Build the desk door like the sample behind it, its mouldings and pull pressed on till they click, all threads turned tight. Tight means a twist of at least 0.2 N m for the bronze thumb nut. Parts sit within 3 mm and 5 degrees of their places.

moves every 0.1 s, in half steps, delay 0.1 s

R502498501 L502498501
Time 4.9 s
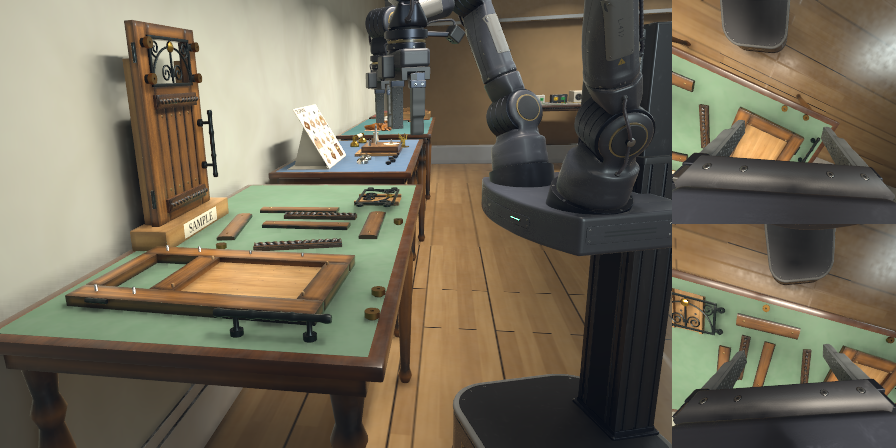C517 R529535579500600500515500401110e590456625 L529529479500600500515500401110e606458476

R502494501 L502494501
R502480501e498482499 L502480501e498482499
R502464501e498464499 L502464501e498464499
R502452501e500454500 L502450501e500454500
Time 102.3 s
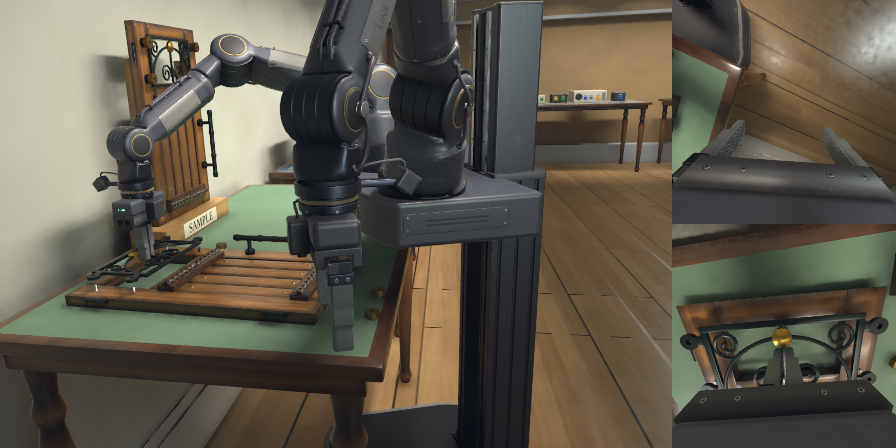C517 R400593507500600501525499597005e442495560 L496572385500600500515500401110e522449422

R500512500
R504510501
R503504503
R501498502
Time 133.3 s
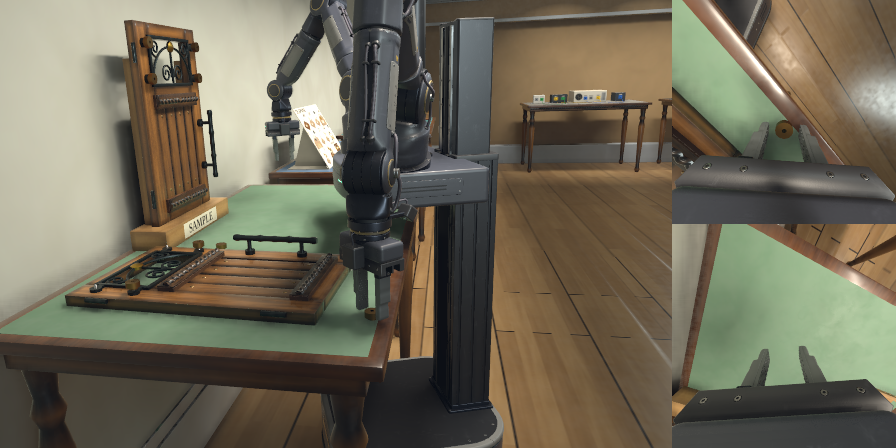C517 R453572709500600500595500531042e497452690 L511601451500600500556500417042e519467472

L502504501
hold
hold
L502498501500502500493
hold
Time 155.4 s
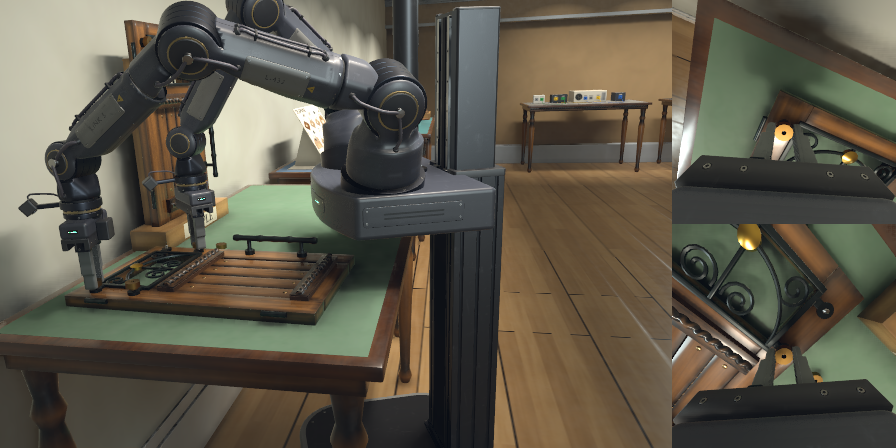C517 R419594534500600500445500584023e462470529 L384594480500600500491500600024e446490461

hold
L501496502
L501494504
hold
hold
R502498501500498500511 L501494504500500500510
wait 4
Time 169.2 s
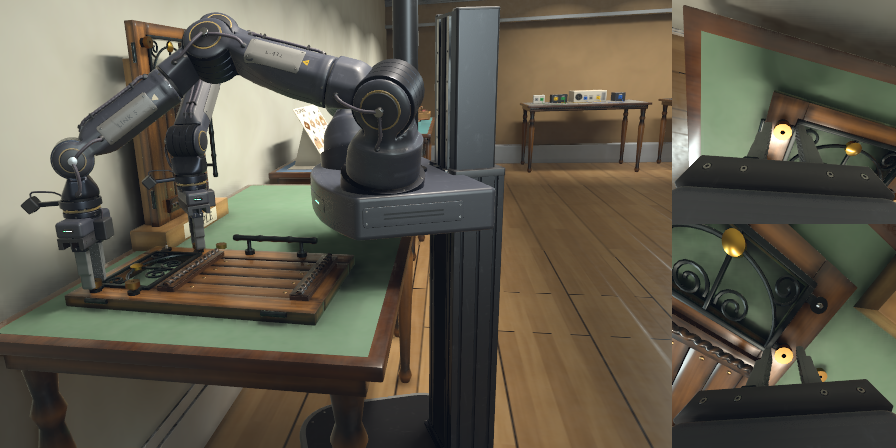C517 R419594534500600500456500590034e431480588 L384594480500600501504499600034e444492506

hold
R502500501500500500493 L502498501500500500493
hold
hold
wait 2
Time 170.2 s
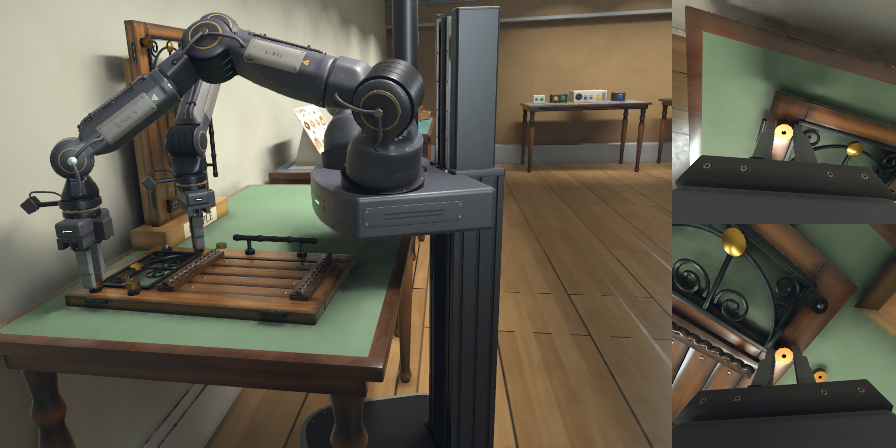C517 R419594534500600500456500590025e431480588 L384594480500600500504500600025e444492506

R502498501500568500493 L504500501500568500493
R502498501500598500504 L504500501500600500504
R502498501500608500500 L504500501500608500500
R502498501500612500500 L504500501500612500500
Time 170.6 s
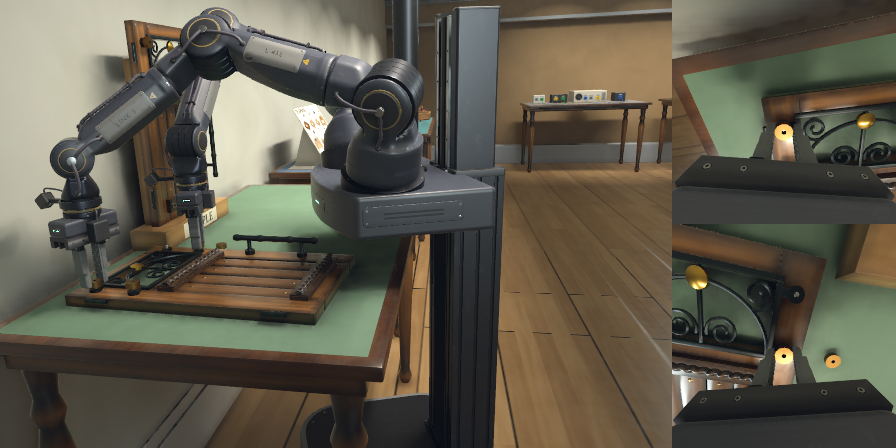C517 R419594534500600500508500600025e432477585 L384594480500600500554500584025e444490504

R502498501500610500500 L502500501500610500500
R502498501502612501500 L502500501500612500500e497494476
R502498501502610501500e511484470 L502500501500610500500
R502498501502610501500 L502498501500610500500
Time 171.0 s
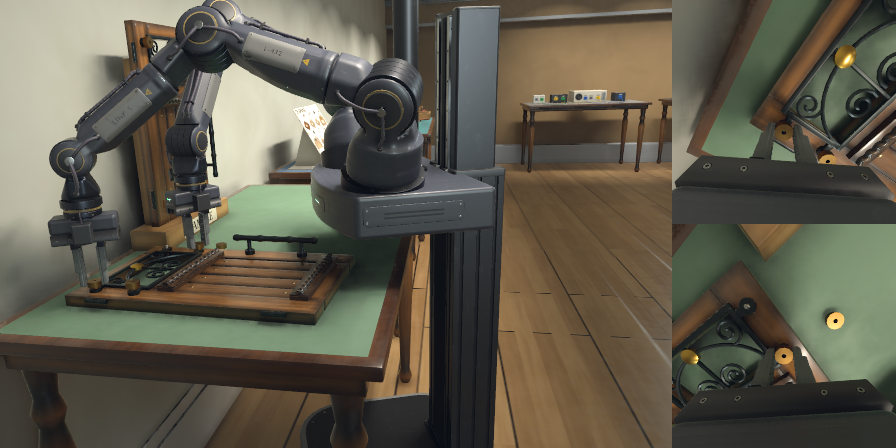C517 R419594534500600500579500562025e435472578 L384594480500600500599500517025e444487499

R502498501500608500500 L502498501501608498500
R502498501500610500500 L502498501501610498500
R502498501500612500500 L500498500500612500500
R502498501502610501500 L500498500502610501500
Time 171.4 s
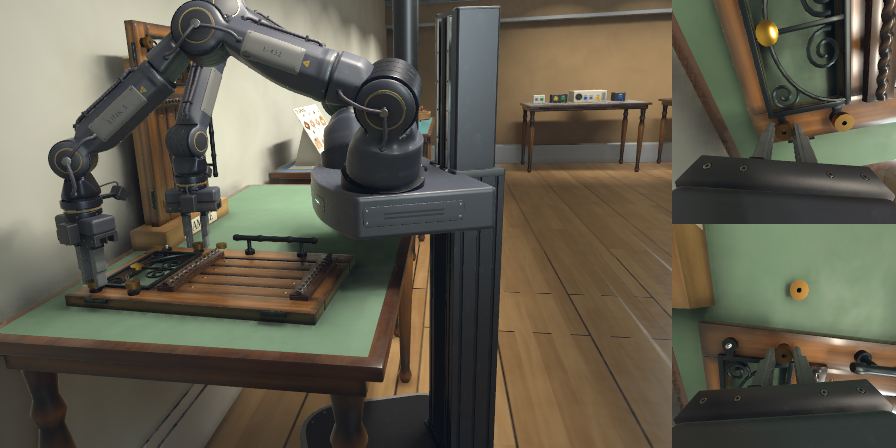C517 R419594534500600499599500485025e438469571 L384594480500600499580499441025e444485493

R502498501502610501500 L500498500500612500500
R502498501500610500500 L500498500500610500500
R502498501500610500500 L500498500500610500500
R502498501500608500500 L499498502500608500500
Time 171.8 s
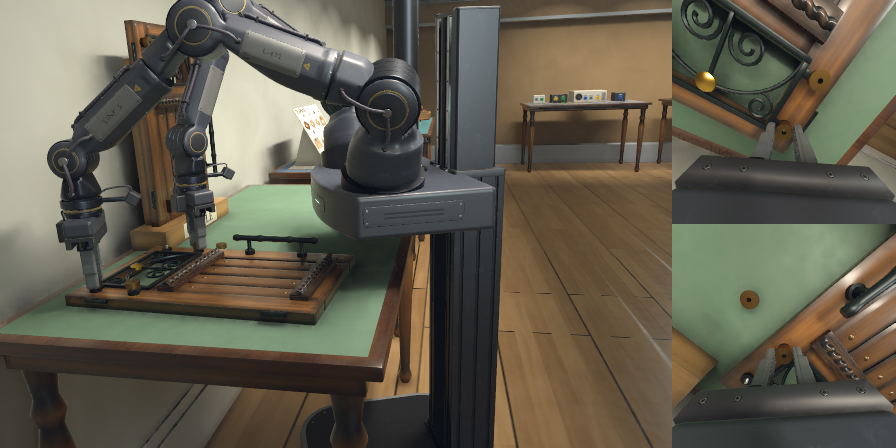C517 R419594534500600500556500417025e442466563 L385594480500600499510499401025e444484485

R502498501500608500500 L499498502502608501500
R502498501500608500500 L499498502502608501500e500506473
R502498501502608501500 L499498502502610501500
R502498501502610501500 L499498502502612501500
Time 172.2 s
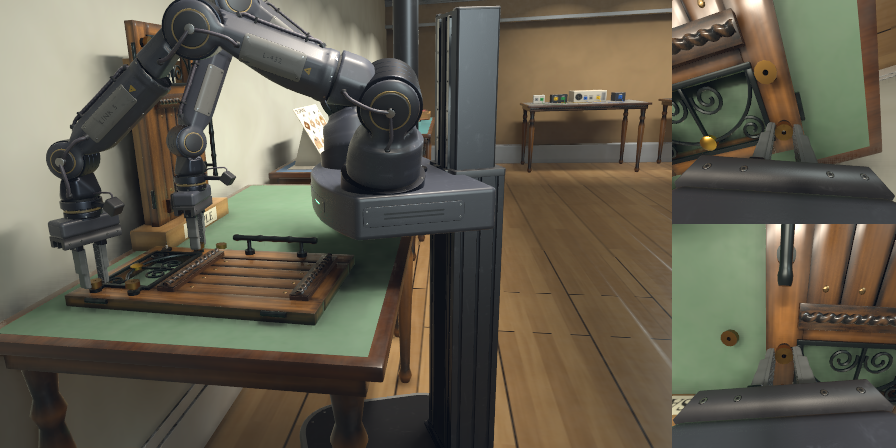C517 R419594534500600500478500403025e446465555 L384594480500600499435500424025e444484479

R502498501500608500500 L499498502502608501500
R502498501500608500500 L501498502502608501500
R502496501500610500500 L501498502500610500500
R502496501500612500500 L501498502500612500500
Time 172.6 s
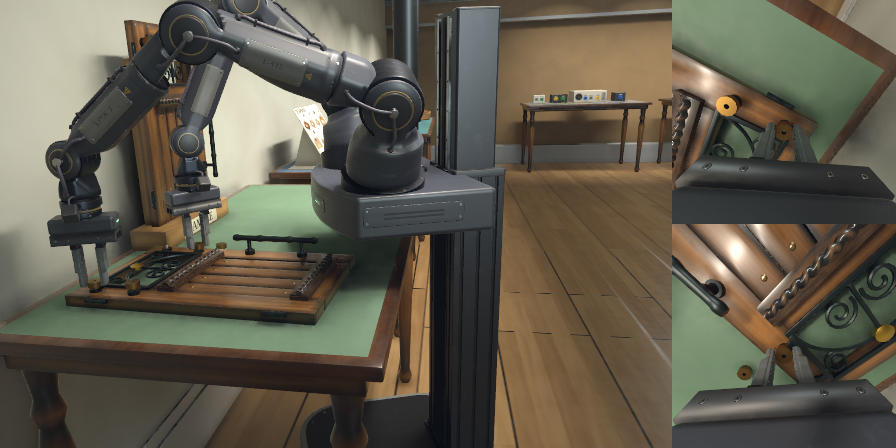C517 R419594534500600500414500449025e451465547 L384594480500600500400500496025e445485472

R502496501500608500500 L501498502502610501500
R502496501502610501500 L501498502502612501500
R502496501502608501500 L501498502500608500500
R502496501500608500500 L503498503500608500500
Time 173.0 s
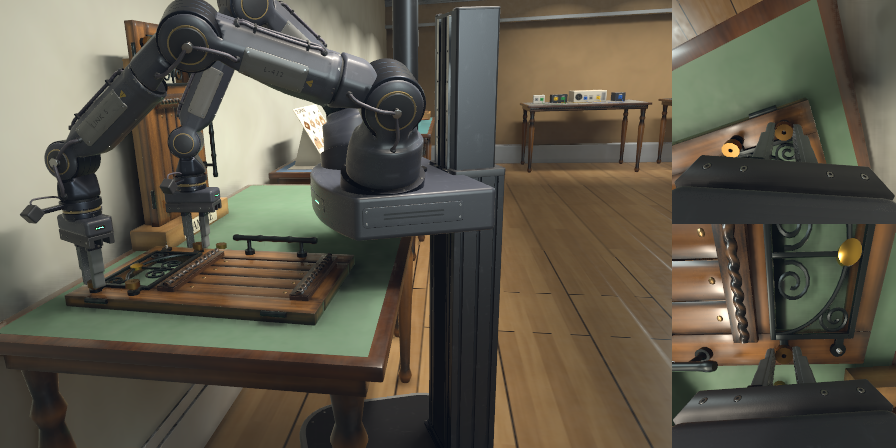C517 R419594534500600500404500528025e456466538 L384594480500600500429500570025e445488466

R502496501500610500500 L503498503500612500500
R502496501500586500500 L503498503500586500500
R502496501500544500500 L503498503500542500500
R504498501500512500504
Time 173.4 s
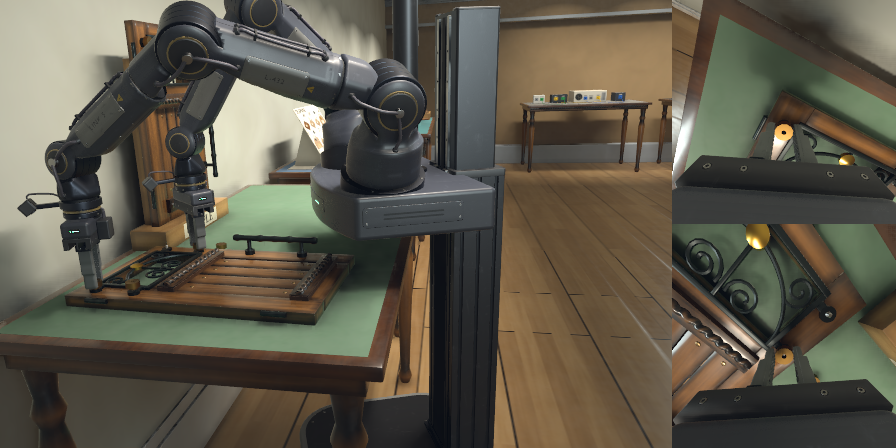C517 R419594534501600500443501582025e461469531 L384594480500600500489500599025e446490461

hold
R504498501500500500500
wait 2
R502498501500500500510 L504498501500500500510
R502498501500500500509 L504498501500500500509
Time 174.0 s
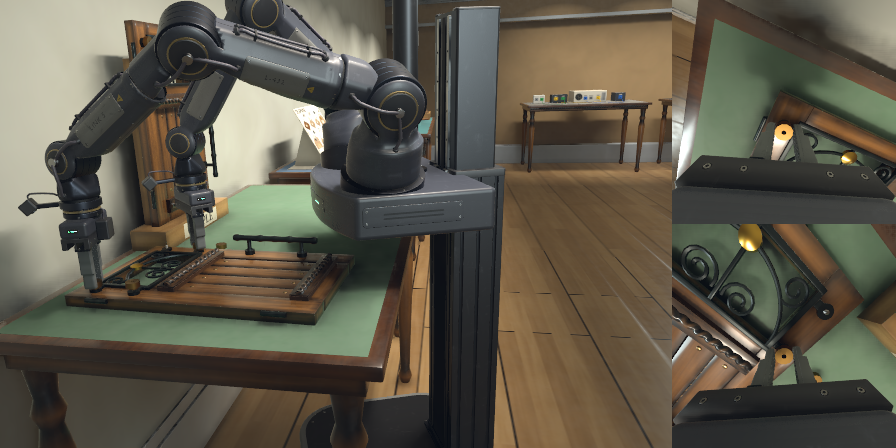C517 R419594534500600500445500583025e462470530 L384594480500600500490500600025e446490460

hold
hold
hold
hold
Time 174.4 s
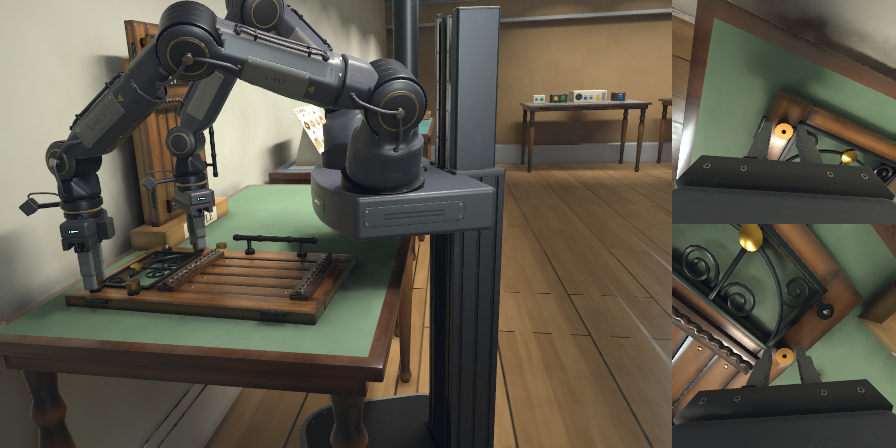C517 R419594533500600500445500583034e462470530 L384594480500600500491500600034e446490460

R502500501500476500500 L499498502500476500500
R504498501500434500500 L501498502500434500500
R501498502500406500500 L501498502500406500500
R501498502500398500500 L502498501500398500500
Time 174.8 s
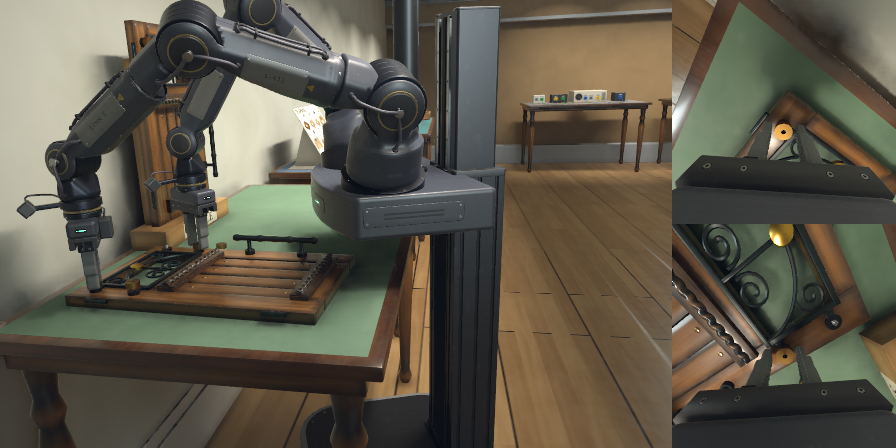C517 R419594533500600500422500562034e461469532 L384594480500600500460500592034e446490462

R501498502498394499500 L502498501500394500500
R502498501498394499500 L502498501500394500500e496488532
R501500502500394500500 L502496501500394500500
R502500501500396500500 L502496501500396500500
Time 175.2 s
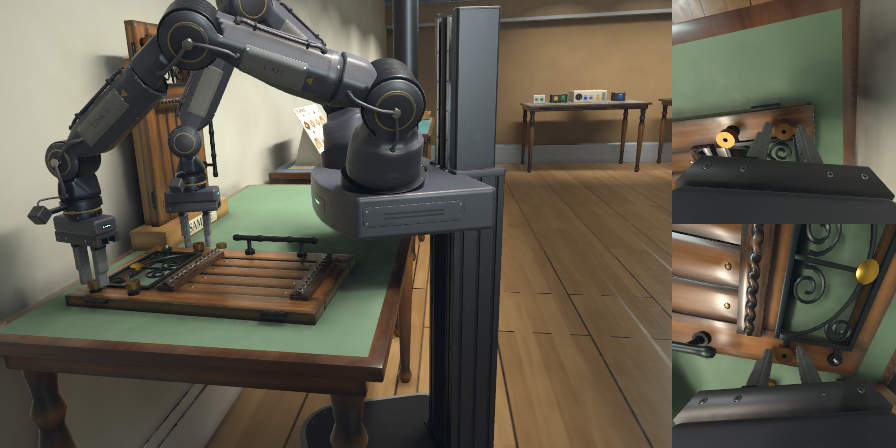C517 R419594534500600500401500488034e455466540 L384594480500600500407500536034e445487467

R502498501500420500500e477498535 L502498501500420500500
R502498501500462500500 L502498501500460500500
R501498502498490499500
hold
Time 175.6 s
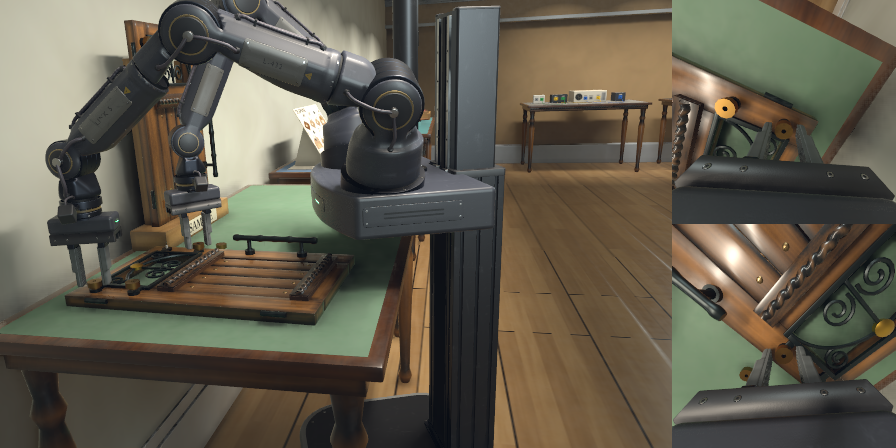C517 R419594534500600500417500444034e451465546 L384594480500600500401500490034e445485472

hold
R502500501500500500493 L501498502498500499493
hold
R502498501
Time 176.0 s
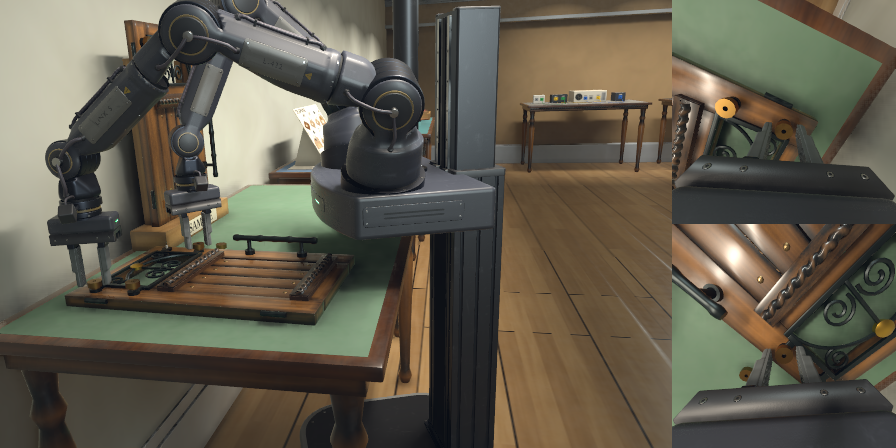C517 R419594534501600500417500444033e451465547 L384594480500600500401500490034e445485472

R502498501500502500493 L502500501500502500493
L502498501502502501493
hold
R502498501502524501500 L502498501499522502500
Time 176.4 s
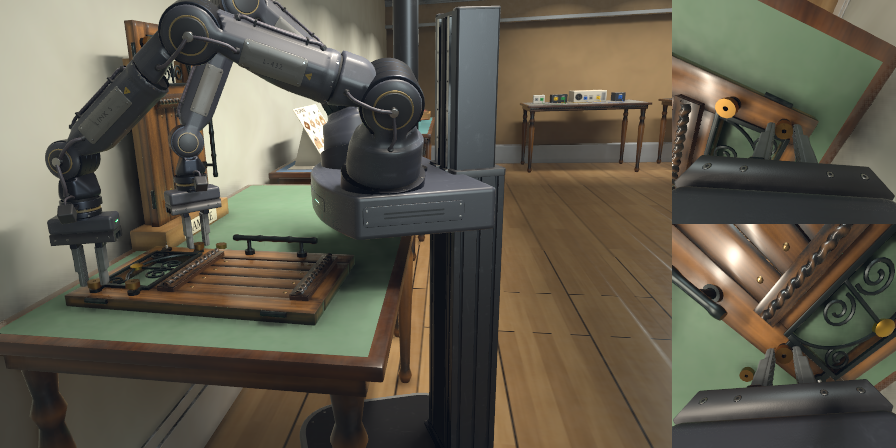C517 R419594534501600500417500445025e451465547 L384594480500600500400500491025e445485472

R502498501502564501493 L502498501499564502493
R502498501500594500504 L502498501500594500504
R502498501499604502500 L502498501500604500500
R502498501499608502504 L500498500500606500500
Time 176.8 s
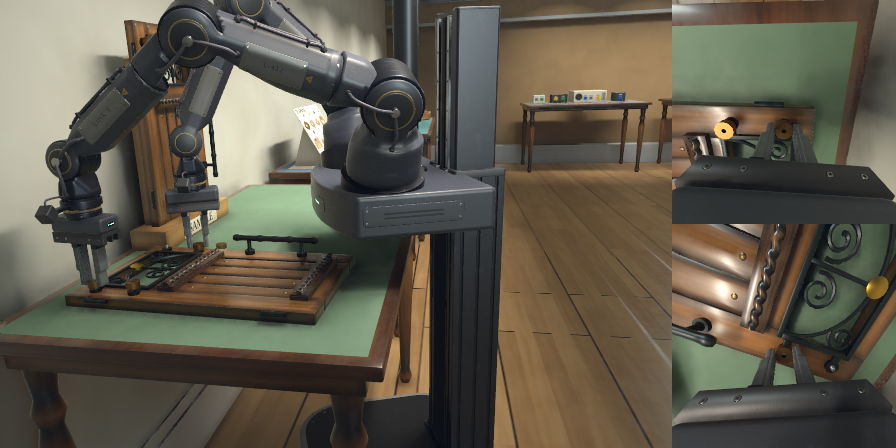C517 R419594534501600500400501491024e454465542 L384594480500600500408500540025e445486469

R502500501500608500504 L502498501500606500500
R502500501500608500500 L502500501500608500504
R502500501500608500500 L501500502502608501500
R504498501500582500504 L501500502502584501504
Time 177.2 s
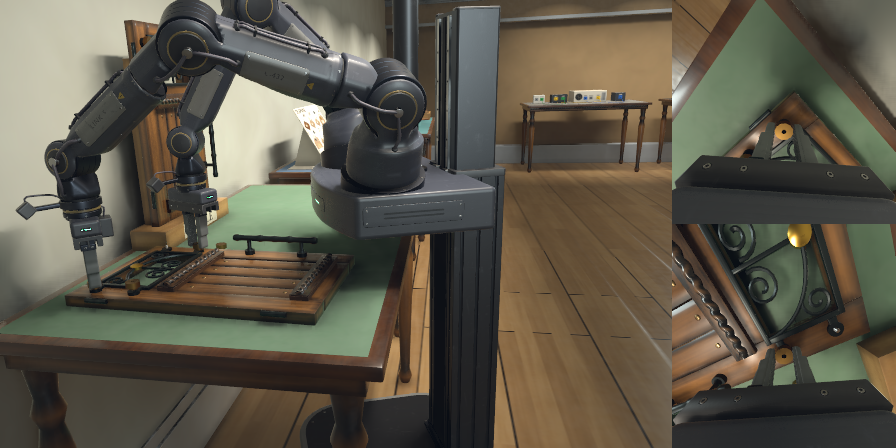C517 R419594533500600500424500565025e459467534 L384594480500600500463500593026e446489463

R504498501500540500504 L501498502500542500500
R504500501500512500500 L501498502500512500504
hold
hold
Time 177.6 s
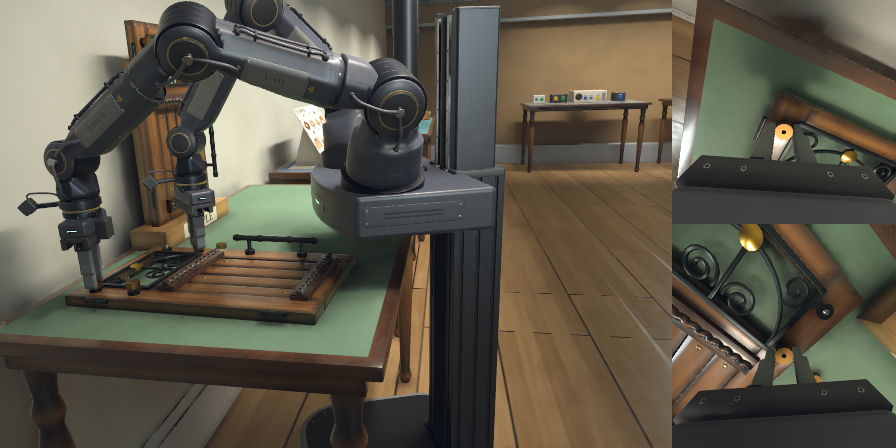C517 R419594534500600500444500583025e462469531 L384594480500600500491500600024e446490461

L502498501500498500504
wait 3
R502500501501526498500 L502498501499524502500
R502500501501550498500 L503498503500550500500
R502500501500554500500 L503500503500554500500e502524473
R502498501499534502500 L502498501500536500500
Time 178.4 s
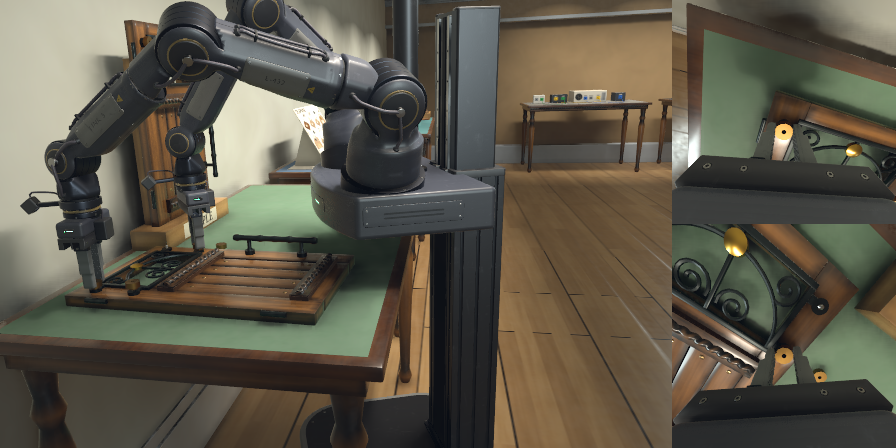C517 R419594534501600500460500592025e463470529 L384594480500600500507500600024e446491460

R502498501500512500500
R502498501500502500504
hold
hold
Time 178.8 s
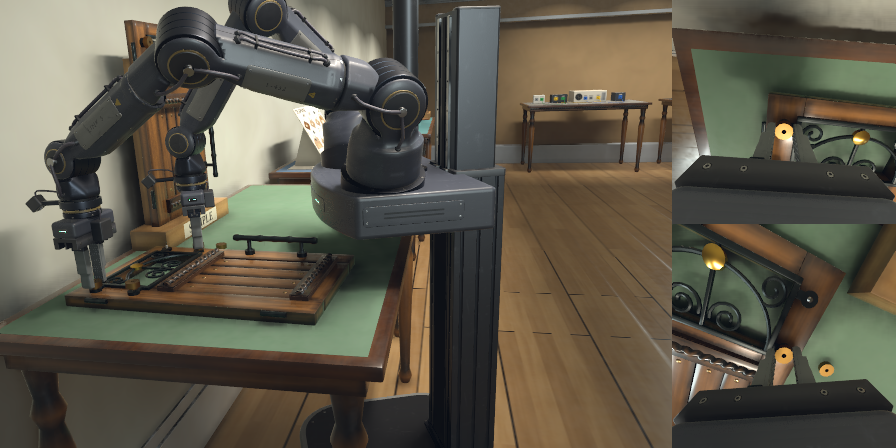C517 R419594534500600500475500597024e464471527 L384594480500600500522500598024e446493457

hold
hold
L501498502500502500510
hold
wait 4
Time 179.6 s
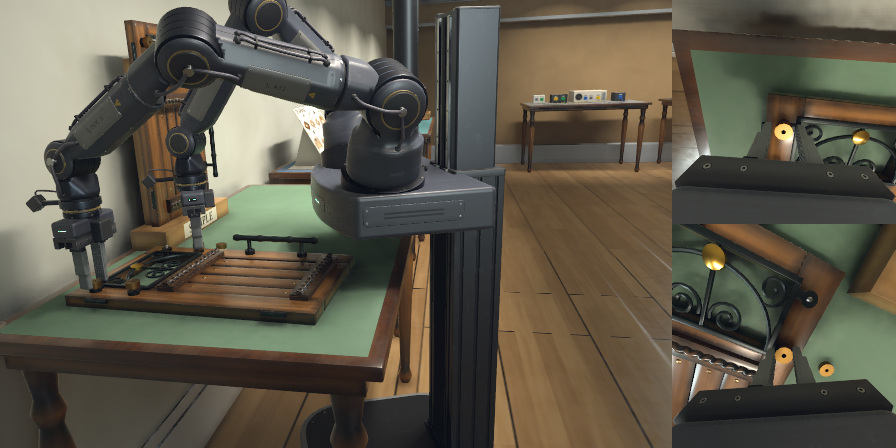C517 R419594534500600500475500597024e464471527 L384594480500600500523500597034e446493457

L502498501500490500500
L502500501500450500500
L502498501499410502500
L502498501499396502500
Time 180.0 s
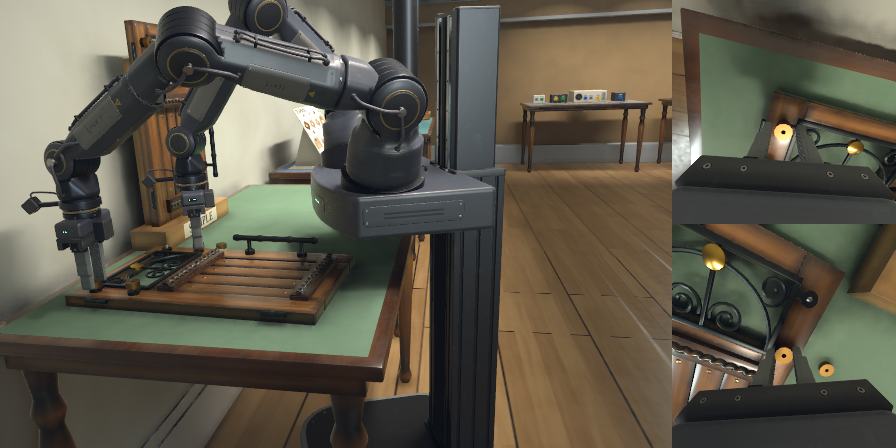C517 R419594534500600500475500597024e464471527 L384594480500600500498500600034e446493457

L502498501500390500500
L502498501500390500500
L502498501500390500500
L502498501500390500500
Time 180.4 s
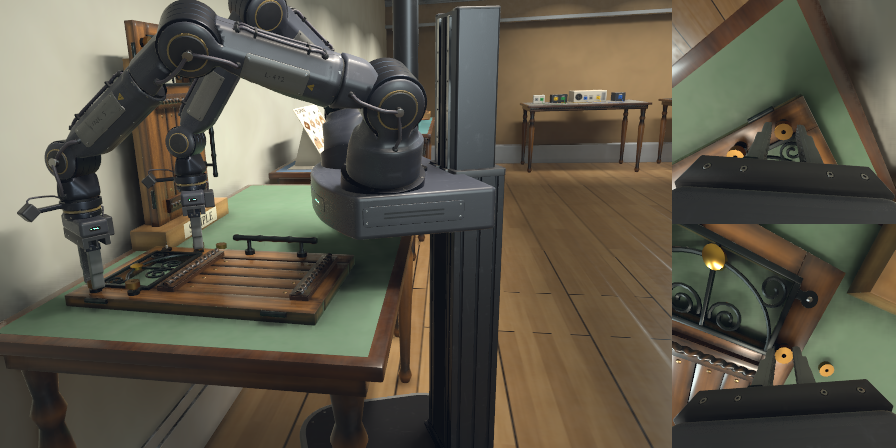C517 R419594534500600500475500597024e464471527 L384594480500600500426500568034e446489462

L502498501500390500500
L502498501500390500500
L502498501500390500500
L502498501498390499500
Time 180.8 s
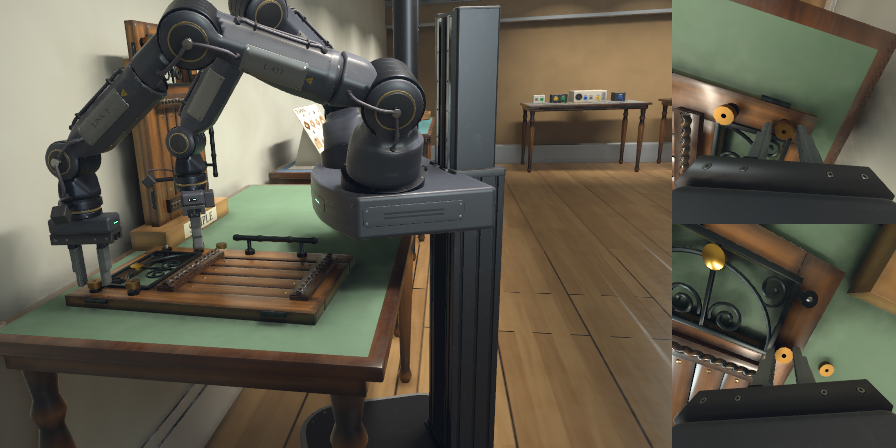C517 R419594534500600500475500597024e464471527 L384594480500600500400500492034e445487467

L501498502500390500500
L501498502500390500500
L502498501500390500500
L502498501500390500500
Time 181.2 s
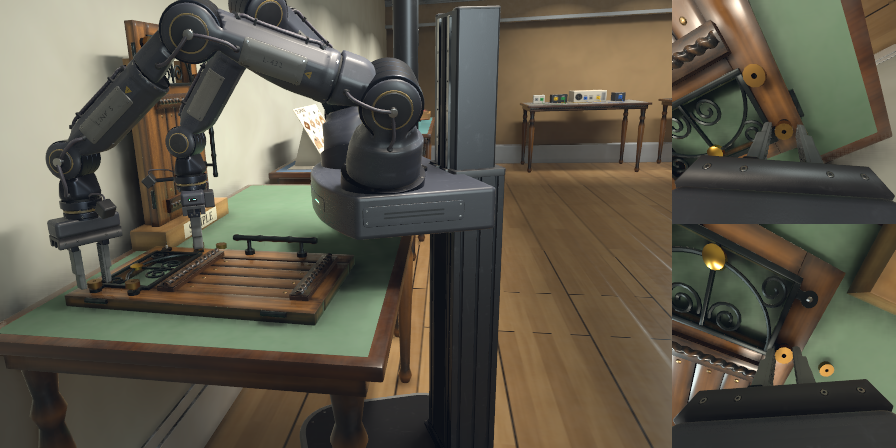C517 R419594534500600500475500597024e464471527 L384594480500600500438500422034e445485473

L502498501500390500500
L502498501500392500500
L502498501500390500500
L504500501500390500500
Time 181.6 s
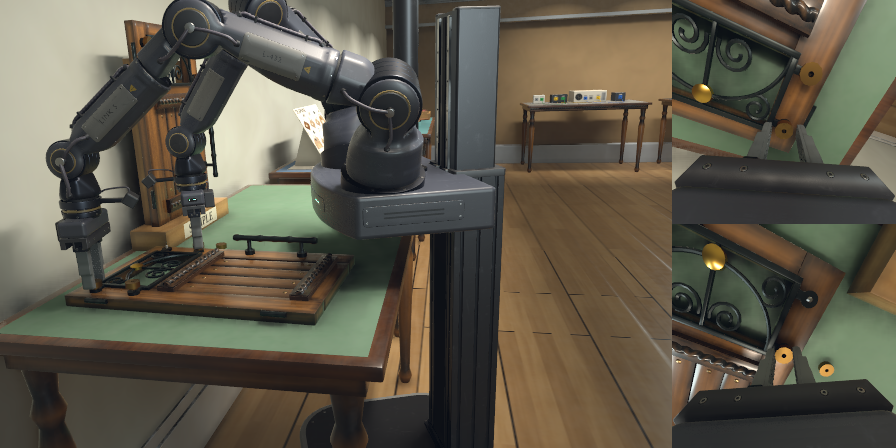C517 R419594534500600500475500597024e464471527 L384594480500600500515500401034e444484480

L502498501500390500500
L501498502500390500500
L502498501500392500500
L504500501500390500500
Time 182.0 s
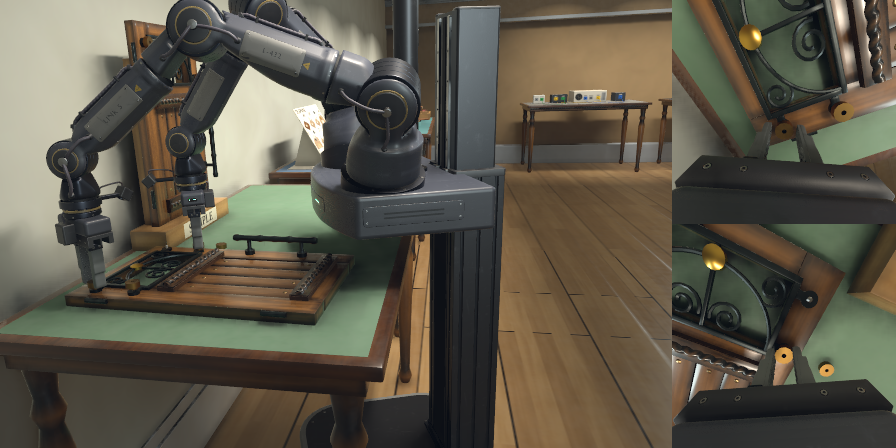C517 R419594534500600500475500597024e464471527 L384594480500600500582500443034e444484486

L502498501500392500500
L502498501500388500500
L502498501500388500500
L502498501500392500500
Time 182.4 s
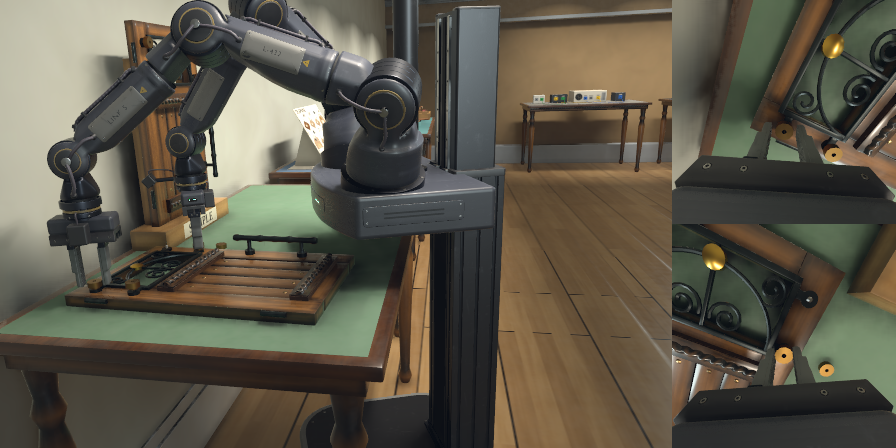C517 R419594534500600500475500597024e464471527 L384594480500600500598500522034e444486493

L501498502500392500500
L502498501500390500500
L502498501500402500500
L502500501498438499500
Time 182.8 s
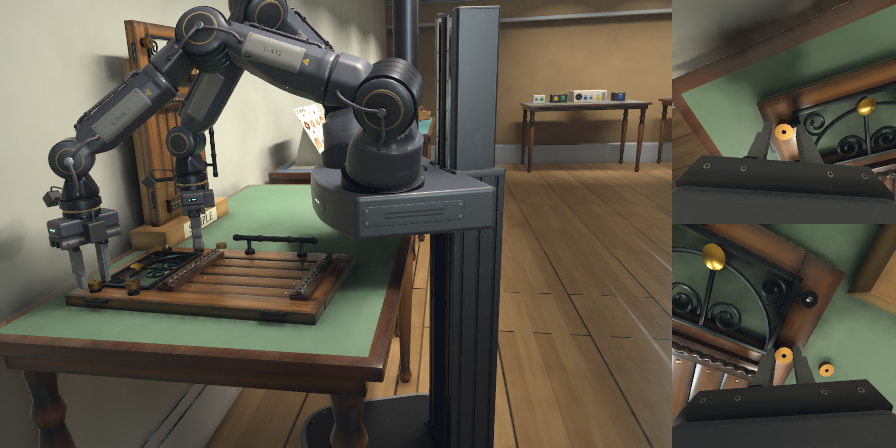C517 R419594534500600500475500597024e464471527 L384594480500600501552499585034e444488499

hold
hold
L502498501500500500493
hold
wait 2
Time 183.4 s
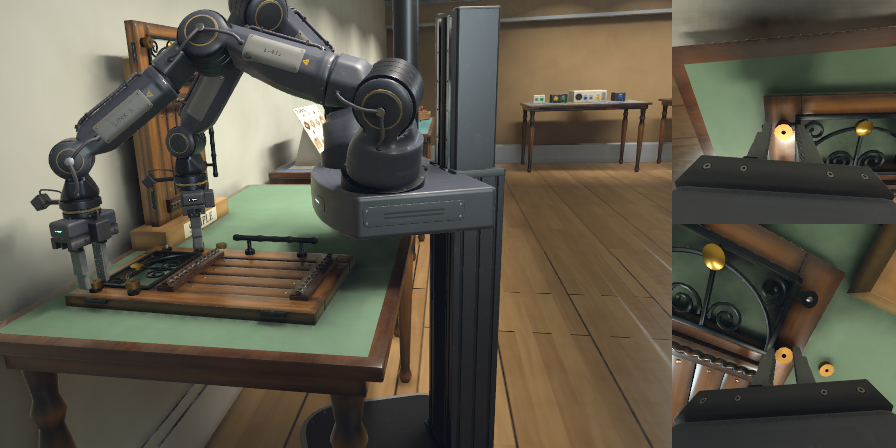C517 R419594534500600500475500597024e464471527 L384594480501600500536500593034e444489501

L502498501500502500493
hold
L504498501500500500493
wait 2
L502498501500528500500
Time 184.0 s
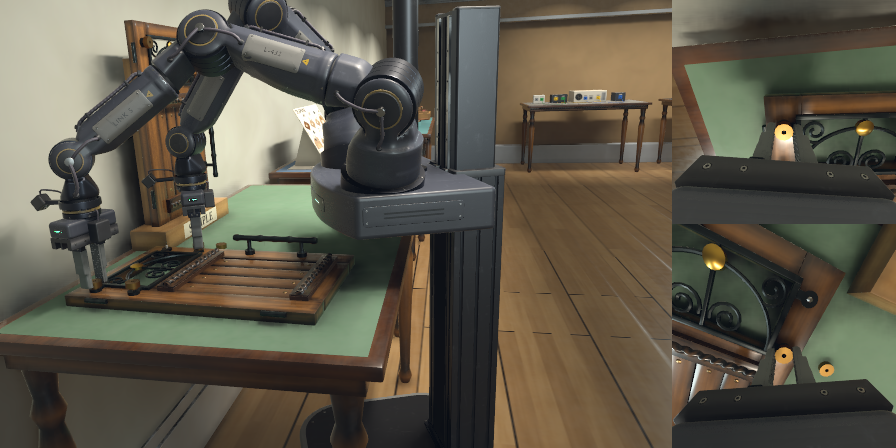C517 R419594534500600500475500597024e464471527 L384594480500600500536500593025e444489501

L504498501500572500500
L502498501502602501504
L502498501502612501500
L502498501500612500504
